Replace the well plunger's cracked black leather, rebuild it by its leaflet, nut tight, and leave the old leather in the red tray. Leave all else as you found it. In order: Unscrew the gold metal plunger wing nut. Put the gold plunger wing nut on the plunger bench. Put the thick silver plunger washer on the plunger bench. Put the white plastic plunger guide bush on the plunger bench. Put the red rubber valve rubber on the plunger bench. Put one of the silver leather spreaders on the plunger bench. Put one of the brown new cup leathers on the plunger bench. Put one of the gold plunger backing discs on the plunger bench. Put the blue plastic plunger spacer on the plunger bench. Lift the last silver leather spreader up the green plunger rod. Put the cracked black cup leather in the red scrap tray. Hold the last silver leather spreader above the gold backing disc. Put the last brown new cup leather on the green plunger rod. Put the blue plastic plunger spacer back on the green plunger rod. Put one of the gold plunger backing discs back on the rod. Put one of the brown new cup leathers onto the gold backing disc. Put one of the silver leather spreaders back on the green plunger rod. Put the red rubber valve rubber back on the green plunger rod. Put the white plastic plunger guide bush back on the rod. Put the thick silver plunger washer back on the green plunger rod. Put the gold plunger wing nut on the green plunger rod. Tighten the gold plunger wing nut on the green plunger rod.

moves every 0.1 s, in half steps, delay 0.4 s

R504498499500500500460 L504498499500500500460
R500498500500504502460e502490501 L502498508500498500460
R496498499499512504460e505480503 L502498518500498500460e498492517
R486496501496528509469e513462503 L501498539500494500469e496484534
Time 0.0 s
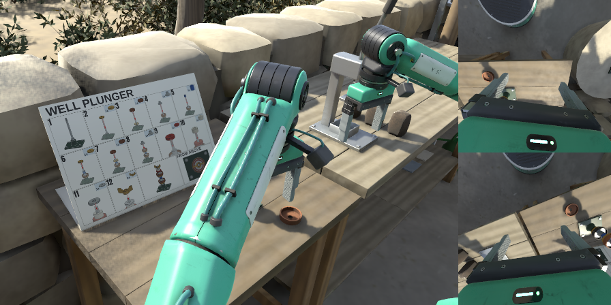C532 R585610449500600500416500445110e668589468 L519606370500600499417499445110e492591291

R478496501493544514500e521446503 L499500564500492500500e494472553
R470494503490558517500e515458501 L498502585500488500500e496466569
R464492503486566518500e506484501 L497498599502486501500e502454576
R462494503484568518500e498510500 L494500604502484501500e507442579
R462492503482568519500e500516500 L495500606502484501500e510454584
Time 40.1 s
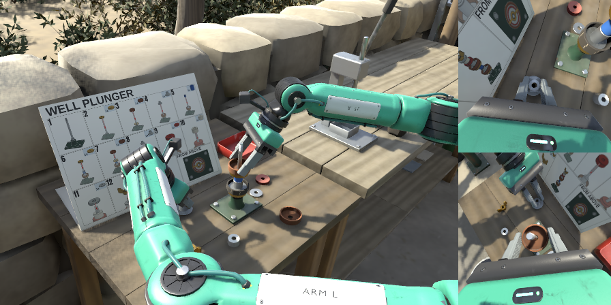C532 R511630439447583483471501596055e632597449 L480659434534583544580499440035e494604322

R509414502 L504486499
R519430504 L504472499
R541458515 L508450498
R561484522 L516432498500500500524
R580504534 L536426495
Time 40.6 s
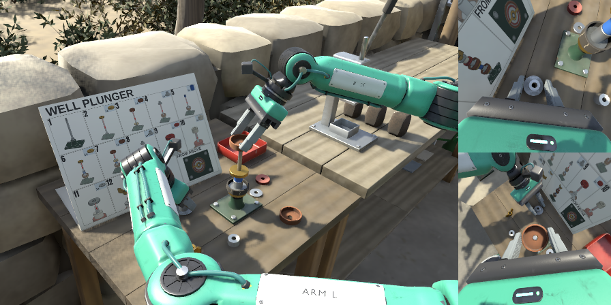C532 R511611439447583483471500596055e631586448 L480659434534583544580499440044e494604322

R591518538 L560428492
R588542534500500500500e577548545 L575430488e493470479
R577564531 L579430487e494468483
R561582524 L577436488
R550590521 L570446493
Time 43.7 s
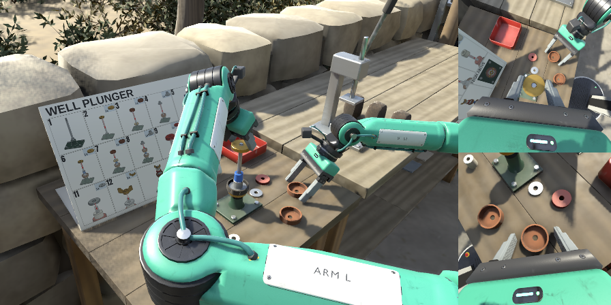C532 R554661457447583484471500596080e676619465 L513613439534583544580499440046e493586323

R438434472 L459544450
R423442463 L467576457
R418440460 L473592465
R418442460 L481602474
R421446461 L485602479e500538475
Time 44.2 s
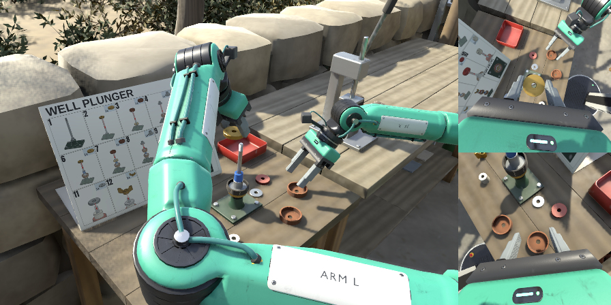C532 R550648455446583484471500596051e671612466 L507604432534583545580499440046e492582317

R428464466 L487604480e501532479
R435486470 L487604479
R443512477 L487602480
R450526481 L488594482
R462526487 L493580487
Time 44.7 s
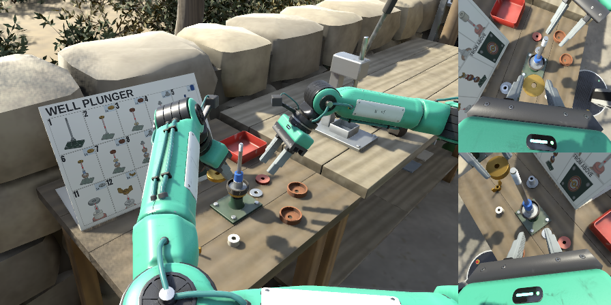C532 R530635446447583483471500596042e649603459 L500626424535583544580499440046e491592307

R475518492500500502467 L499562494
R491508496 L501542498
L504526499
R504496499 L504510499
hold
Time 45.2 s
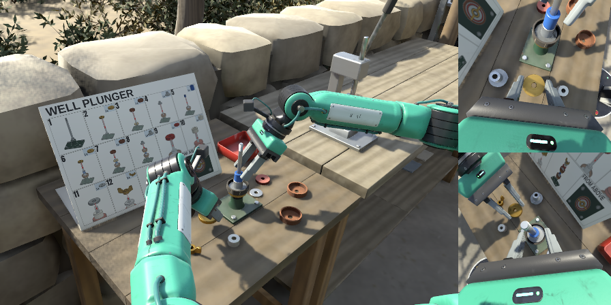C532 R512637439447583483471501596042e634602449 L496656419535583544580499440046e492601302

hold
hold
hold
hold
R502486500 L502504500500500502522
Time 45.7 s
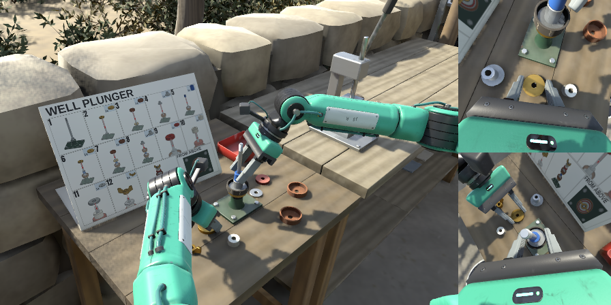C532 R511638439446583484471500596042e633603448 L496662418535583545580499440046e492604303

R502470500
R502446500
R502424500
R502408500
R502404500 L504496499
R504402499 L504486499
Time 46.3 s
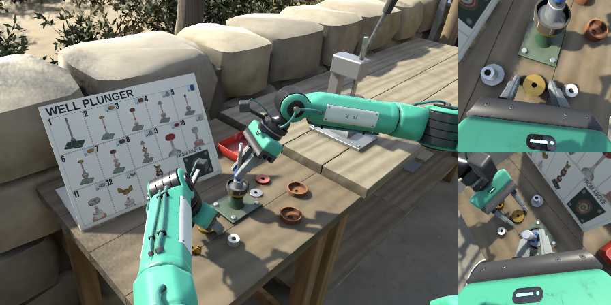C532 R511635439446583483471500596019e633601448 L496663418534583545580499440068e492604303

R504404501 L502472500e498486507
R513424503 L504450501
R525444508 L510432506500500500476
R545474518 L524422521
R561500524 L536422539
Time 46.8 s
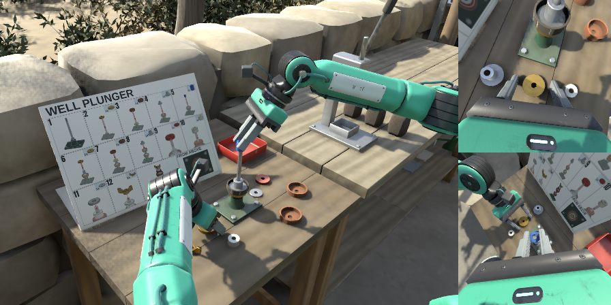C532 R511615439446583483471500596019e631589448 L496662418534583545580499440068e492604302

R567534529 L544428545
R560558527 L546438546
R550582521 L541464544e502486553
R539592515 L539492542e504494552
R532600513 L537514541e507508546
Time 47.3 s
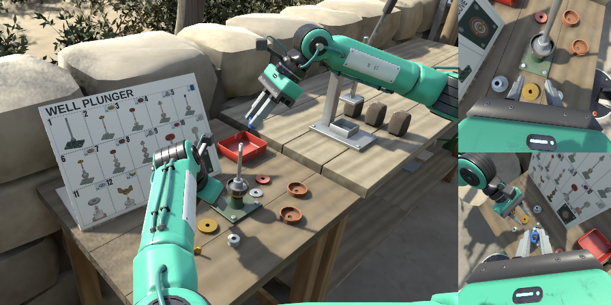C532 R519601442446583484471500596019e638584453 L500645423534583545580500440044e492598306

R529600511 L532524540e508514543
R529602509 L525524529500500500500e507512539
R527600510 L519516520500500500467
R525598510 L511506510
R522590507
